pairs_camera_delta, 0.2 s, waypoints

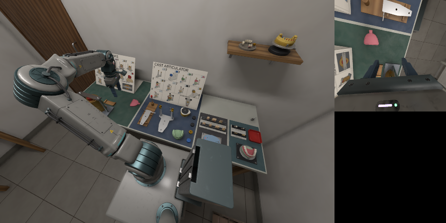R -337 -133 754, -2 69 72, -5 72 -69, 64. Base. Head -74 54. Camera 733, 0 -59 -80

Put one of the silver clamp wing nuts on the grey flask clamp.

position x=+54 y=+3 z=+3 rotation rx=+1.0 ry=-2.2 rz=-3.0 | base forward=+0 left=+0 turn_left=+0.0
